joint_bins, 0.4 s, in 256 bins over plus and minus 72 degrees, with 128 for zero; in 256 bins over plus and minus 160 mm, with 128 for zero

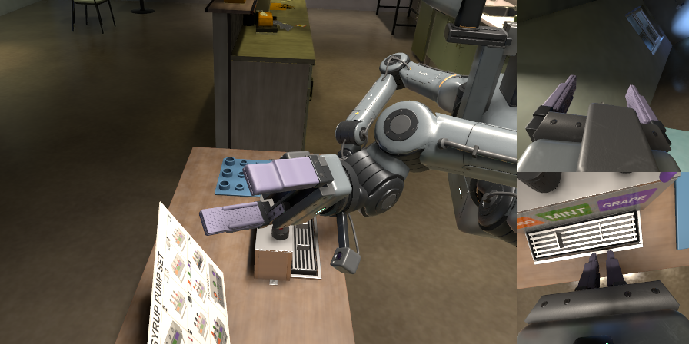R joints 88 59 -122 124 -46 -33 -49, 403 -255 891, 33 7 -94, 21 -98 0, 17. L joints 20 130 -5 130 -65 -62 116, 434 585 1490, 64 73 22, 55 -25 -80, 94. Torso joints 477. Base. Camera 323 923 1748, 21 -82 -53, -96 -27 3

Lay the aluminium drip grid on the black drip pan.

141 147 134 151 124 118 127 164 128 128 128 128 128 128 128 255 127 128 128 128
